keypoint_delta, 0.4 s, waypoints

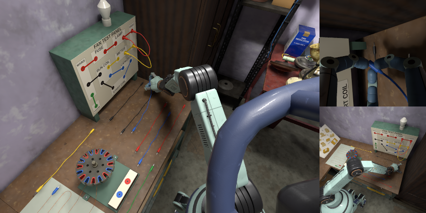R -23 781 833, -45 56 70, 7 80 -60, 11, tips 0 -16 132, 11 5 132, -11 6 132. Base. Camera 852, 4 77 63, 100 -5 0

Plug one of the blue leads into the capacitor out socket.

R494535534426449457429437482t500502499i495498497m505499498 B500500500
